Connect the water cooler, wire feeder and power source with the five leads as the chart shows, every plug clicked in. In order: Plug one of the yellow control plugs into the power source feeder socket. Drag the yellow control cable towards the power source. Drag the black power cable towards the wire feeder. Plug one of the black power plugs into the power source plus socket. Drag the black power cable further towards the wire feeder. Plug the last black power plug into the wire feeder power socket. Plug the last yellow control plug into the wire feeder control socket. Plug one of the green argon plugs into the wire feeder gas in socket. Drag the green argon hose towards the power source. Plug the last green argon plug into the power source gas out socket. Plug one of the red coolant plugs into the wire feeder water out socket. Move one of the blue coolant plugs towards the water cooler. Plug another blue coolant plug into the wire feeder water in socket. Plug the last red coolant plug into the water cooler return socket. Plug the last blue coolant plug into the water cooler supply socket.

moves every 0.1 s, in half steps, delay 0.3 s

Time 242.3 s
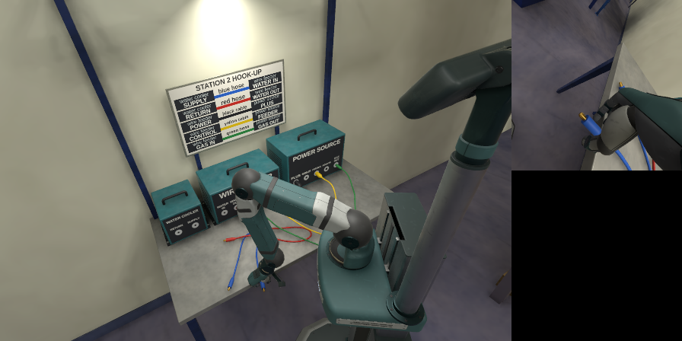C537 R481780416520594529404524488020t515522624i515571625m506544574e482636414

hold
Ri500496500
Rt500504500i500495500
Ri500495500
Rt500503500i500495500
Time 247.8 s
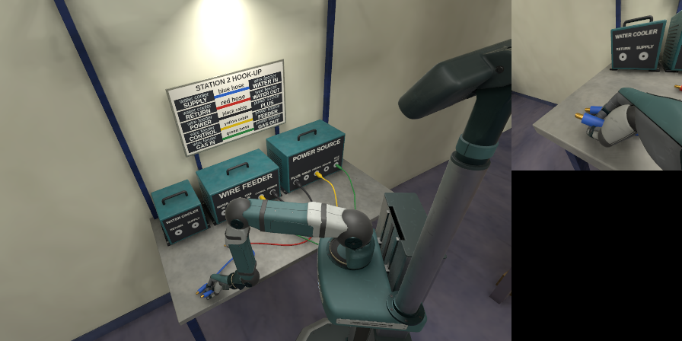C537 R422778404439568459444500583000t515540623i518551624m507545563e474657403

Rt500485501i498517501m500498504
Rt500482501m500499505
Rt500482501i499512501m499500506
Rt499487500m500500503
Rt499491500i500502500m500500502
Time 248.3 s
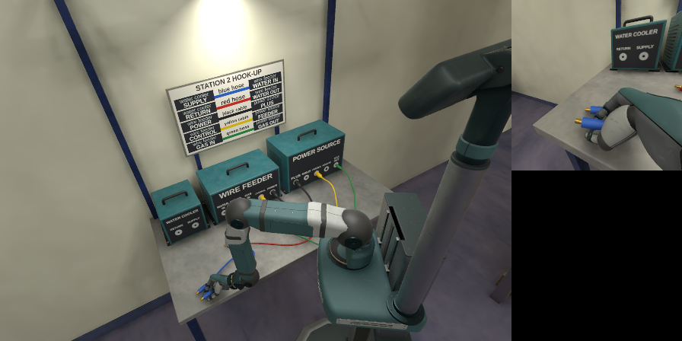C537 R422778404439568459444500583012t516527624i515565625m507544566e474657403

Rt499495500i500502500m500500502
Rt499502501m500499505
Rt500509500i501495499m500499504
Rt500514499i501491498m500500499
R499498502t500516498i501488498m500500497
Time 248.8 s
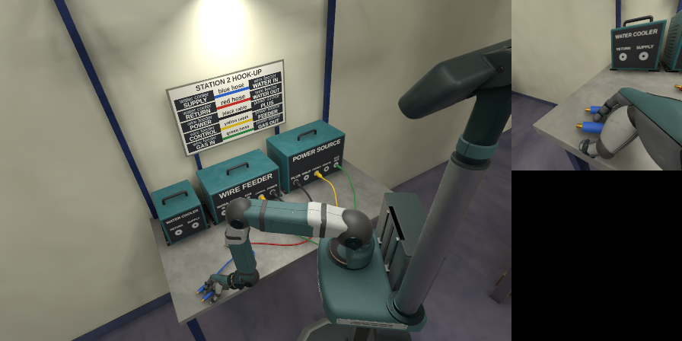C537 R422778404439568459444500583028t516514624i515571625m506544571e474657403

R501478503t500514498i501490498m500500497
R504456505t499496501i499508502m500500502
R505446512504500497500i498512503
R504450522506500492500i498511502
R503464542514498482500m500500502
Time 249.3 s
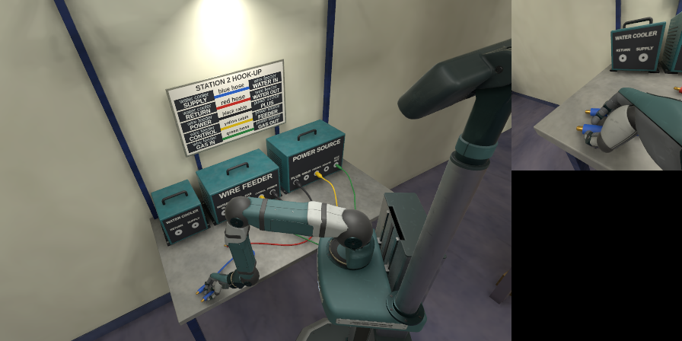C537 R423774405439568459444500583005t516531623i517560623m507543570e475652403

R503478560517494475500t500499500
R504486572520492470500
R503488569519492472500
R504492545512494481500
R502498519
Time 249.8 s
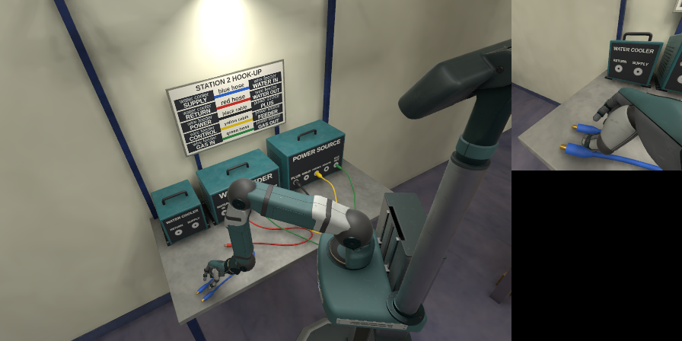C537 R424766417453581466441499581019t515523624i515571625m507543574e480638409

R500500504
hold
hold
hold
R484520483495504511500t501503500i501497500
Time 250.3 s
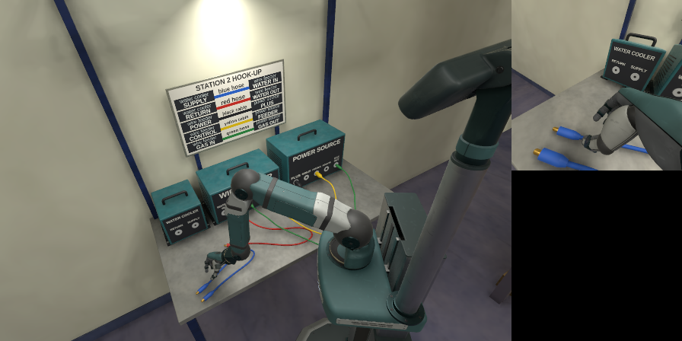C537 R425765422460587470439500579019t515523624i515571625m507543574e482635412

R468540466491506522500t501508498i501491498m500500498
R466550465490506524500t500504499i500496499m499500500
R475548474491504518500t500499500i500501500
R488544485495502511500
R496538494t500497501m500500501
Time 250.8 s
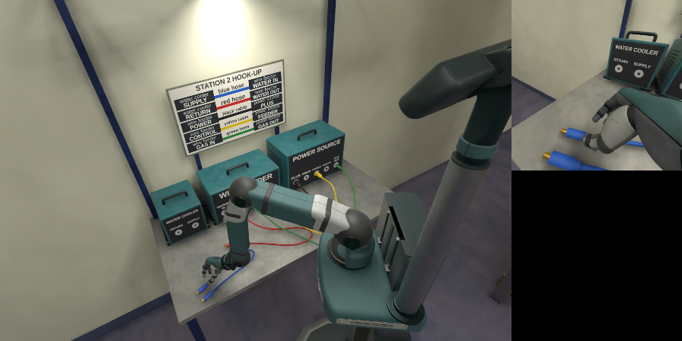C537 R419771418450580467442497581011t516528623i516565624m506543573e478645410

R500524500
hold
Rt496498501
hold
Rt496502501i499497501
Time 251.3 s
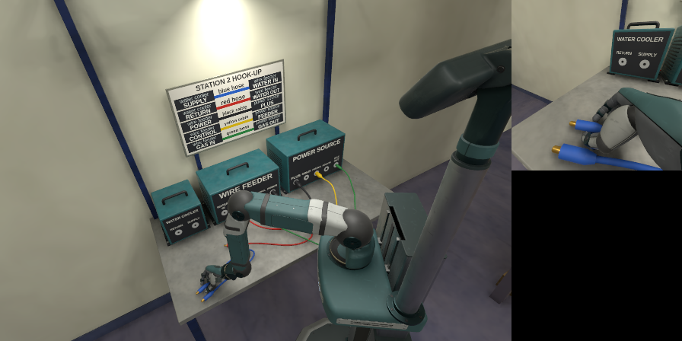C537 R418778415446576465443497582015t518526624i516569625m506543574e476654409

Rt497503500
Rt497503500i500495500
Rt497505500i500492500
Ri500492499
Rt497505500i500492500
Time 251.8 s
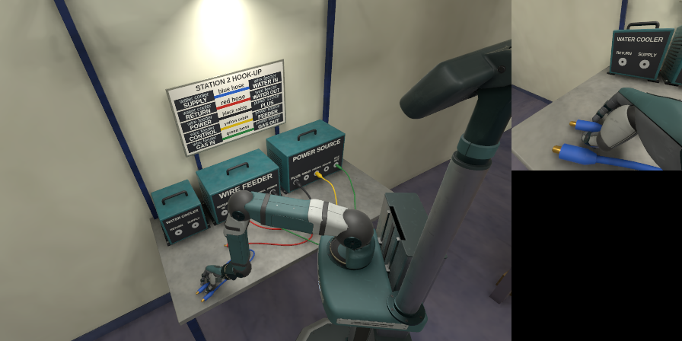C537 R418778415446576465443496582012t518528624i515567626m506543574e476654409

Rt497505499i501491499
Rt498506498i501492498
Rt499519493i503480492m500500497
Rt501531486i506470484
Rt502534484i507468482m500500497
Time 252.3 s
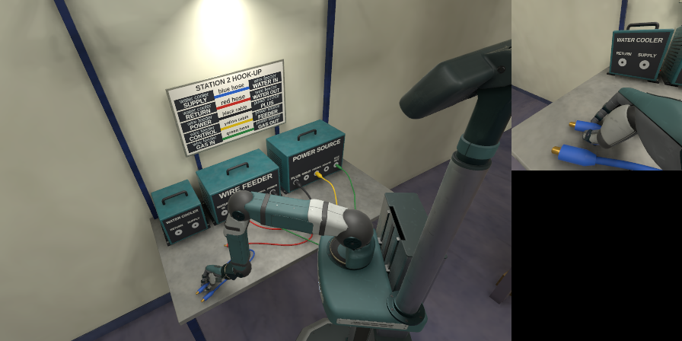C537 R417778416445576465443496582006t518531625i516560627m506543574e476654409

Rt502534484i507467482m500500497
R503504499m500500497
R504486500m500500497
R507464504m500500497
R512438511500504500500t501530487i506470485m500500497
